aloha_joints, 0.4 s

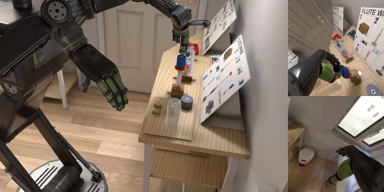R joints 104 53 -71 115 -102 97 -121, 461 -205 1203, 0 0 -100, 100 0 0, 96, tips 15 -12 123, 21 106 124, 4 106 125, -13 107 122, -28 104 102. L joints 109 55 -112 91 73 -109 134, 479 436 1049, 2 2 -100, 23 -97 -2, 21, tips 14 -26 124, 25 -61 126, 6 -64 125, -10 -43 56, -22 -42 50. Torso joints 460. Base. Camera 786 -693 1623, -32 74 -59, 91 42 3
[1.900, 0.966, -1.962, 1.594, 1.269, -1.911, 2.334, 0.22, 0.014, -0.026, 0.124, 0.025, -0.061, 0.126, 0.006, -0.064, 0.125, -0.010, -0.043, 0.056, -0.022, -0.042, 0.050, 1.821, 0.922, -1.232, 2.007, -1.777, 1.686, -2.109, 1.00, 0.015, -0.012, 0.123, 0.021, 0.106, 0.124, 0.004, 0.106, 0.125, -0.013, 0.107, 0.122, -0.028, 0.104, 0.102, 0.460, 0.000, 0.000, 0.000]

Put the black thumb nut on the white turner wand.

[1.914, 0.959, -2.016, 1.597, 1.285, -1.871, 2.353, 0.06, 0.017, -0.045, 0.119, 0.023, -0.050, 0.122, 0.006, -0.057, 0.122, -0.010, -0.043, 0.056, -0.021, -0.042, 0.050, 1.821, 0.922, -1.232, 2.007, -1.777, 1.686, -2.109, 1.00, 0.015, -0.012, 0.123, 0.021, 0.106, 0.124, 0.004, 0.106, 0.125, -0.013, 0.107, 0.122, -0.028, 0.104, 0.102, 0.460, 0.000, 0.000, 0.000]
